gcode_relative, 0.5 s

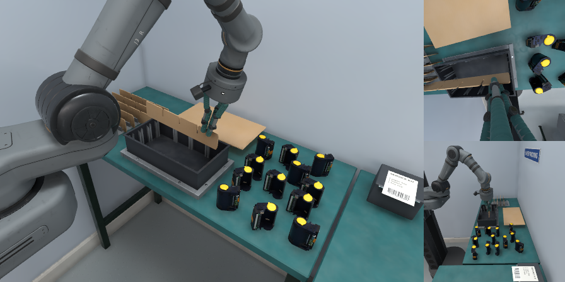R 558 -78 160, 0 27 -96, 49 -84 -24, 7. Base. Camera -11 -466 613, 68 45 -58, 57 -82 4

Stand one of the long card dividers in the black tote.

G91 G1 X-3.2 Y-1.3 Z-19.1 A-2.6 B-0.4 C0.0 S0.5
